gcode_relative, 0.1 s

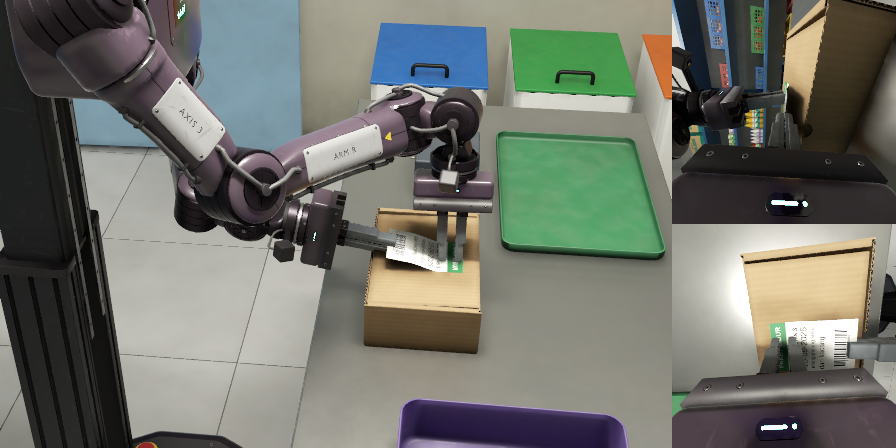R 500 -2 89, 3 -17 -98, -100 1 -3, 12. L 407 5 95, 98 -1 -18, -18 0 -98, 0. Base. Camera 456 -1210 944, -9 83 -56, 99 10 0

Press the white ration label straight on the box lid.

T1 G91 G1 X-0.6 Y-0.5 Z-1.7 A0.0 B0.0 C0.0 S11.7
T2 G91 G1 X0.0 Y0.0 Z0.0 A0.0 B0.0 C0.0 S12.0
